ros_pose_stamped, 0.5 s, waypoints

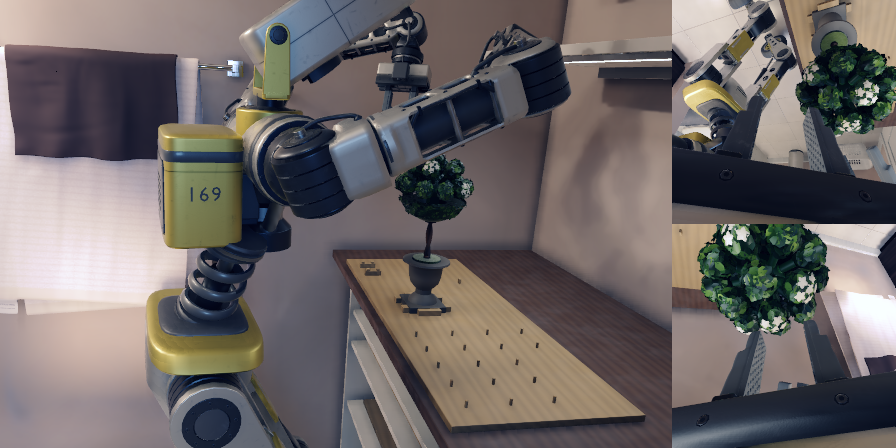R 415 97 1157, -23 54 -81, -93 -36 3, 37. L 374 247 1176, -24 -30 -92, 78 -63 0, 39. Base. Camera -163 -886 1255, 33 91 -25, 94 -33 6
right_pose: {position: {x: 0.4154, y: 0.0968, z: 1.1566}, orientation: {x: -0.783, y: 0.540, z: 0.260, w: 0.163}}
right_gripper: {position: 0.0366}
left_pose: {position: {x: 0.3739, y: 0.2466, z: 1.1760}, orientation: {x: 0.885, y: 0.423, z: -0.175, w: 0.085}}
left_gripper: {position: 0.0388}
base: {forward: 0.0000, left: 0.0000, turn_left: 0.000}

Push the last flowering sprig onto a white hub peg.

right_pose: {position: {x: 0.3882, y: 0.0081, z: 1.1879}, orientation: {x: -0.784, y: 0.540, z: 0.261, w: 0.162}}
left_pose: {position: {x: 0.3757, y: 0.2601, z: 1.1740}, orientation: {x: 0.885, y: 0.423, z: -0.174, w: 0.083}}
base: {forward: 0.0001, left: -0.0001, turn_left: -0.001}
